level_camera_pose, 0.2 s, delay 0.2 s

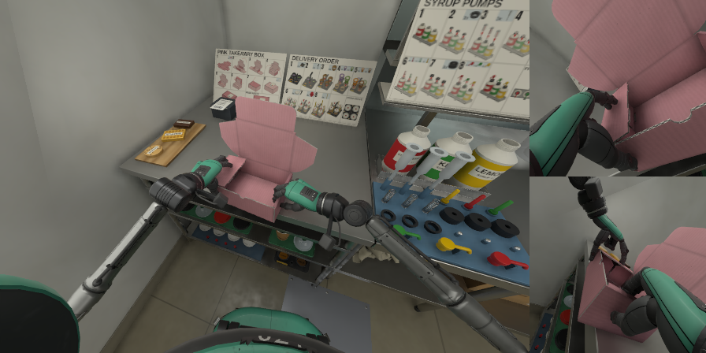R 42 456 310, -45 84 30, -68 -54 49, 7, tips 10 36 123, 17 59 125, 3 57 126, -10 43 56, -22 42 51. L -145 442 390, 8 92 38, -26 38 -89, 94, tips 15 1 125, 25 -109 123, 7 -108 123, -10 -42 59, -21 -40 53. Base. Head 7 42. Camera 508, 0 73 68, 100 0 0
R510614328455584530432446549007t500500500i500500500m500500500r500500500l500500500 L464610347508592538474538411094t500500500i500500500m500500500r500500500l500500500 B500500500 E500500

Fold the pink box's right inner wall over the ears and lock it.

R511614328467592520425461554000t508530487i503476491m502484490 L463615347505595531474531409079t499497500i498512504m499513503
